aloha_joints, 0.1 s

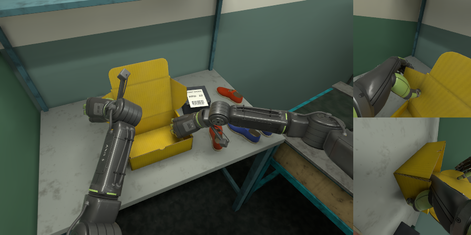R joints 67 29 -77 80 61 -41 -55, 640 -76 26, 69 -13 -71, 2 99 -17, 3, tips 15 34 124, 21 54 125, 5 52 123, -12 49 121, -28 51 109. L joints 61 15 -42 75 -1 -77 108, 735 165 181, 68 -29 -67, -47 -88 -10, 60, tips 15 -9 124, 21 -84 125, 4 -84 125, -12 -86 122, -28 -87 110. Torso joints 360. Base. Camera 150 196 657, 63 -33 -71, -46 -89 1
[1.069, 0.269, -0.741, 1.303, -0.015, -1.338, 1.892, 0.62, 0.015, -0.009, 0.124, 0.021, -0.084, 0.125, 0.004, -0.084, 0.125, -0.012, -0.086, 0.122, -0.028, -0.087, 0.110, 1.168, 0.512, -1.336, 1.399, 1.062, -0.712, -0.956, 0.03, 0.015, 0.034, 0.124, 0.021, 0.054, 0.125, 0.005, 0.052, 0.123, -0.012, 0.049, 0.121, -0.028, 0.051, 0.109, 0.360, 0.000, 0.000, 0.000]

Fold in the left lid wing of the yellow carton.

[1.025, 0.283, -0.738, 1.462, -0.031, -1.456, 1.901, 0.62, 0.014, -0.009, 0.124, 0.021, -0.084, 0.125, 0.004, -0.084, 0.125, -0.012, -0.084, 0.122, -0.028, -0.087, 0.110, 1.157, 0.515, -1.341, 1.399, 1.038, -0.696, -0.951, 0.00, 0.016, 0.071, 0.105, 0.019, 0.033, 0.114, 0.005, 0.043, 0.119, -0.011, 0.042, 0.117, -0.028, 0.051, 0.109, 0.359, 0.000, 0.000, 0.000]
